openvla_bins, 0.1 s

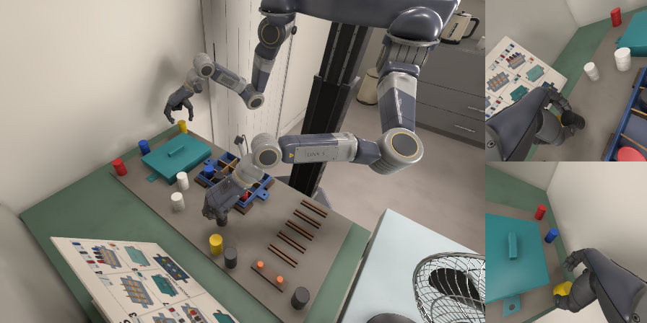R -253 -176 954, -1 72 69, -99 11 -13, 56, tips 15 11 124, 24 83 125, 7 83 125, -10 40 66, -21 39 60. L -60 141 662, -2 72 70, 93 -25 28, 26, tips 16 -27 124, 24 -68 125, 6 -69 125, -10 -40 59, -21 -41 53. Base. Camera 656, 2 -72 -70

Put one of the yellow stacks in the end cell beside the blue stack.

126 125 136 128 141 140 150 128 128 128 128 128 128 128 128 128 128 128 128 128 128 128 131 112 133 128 128 128 32 128 131 129 128 127 128 128 127 128 128 128 128 128 128 128 128 128 128
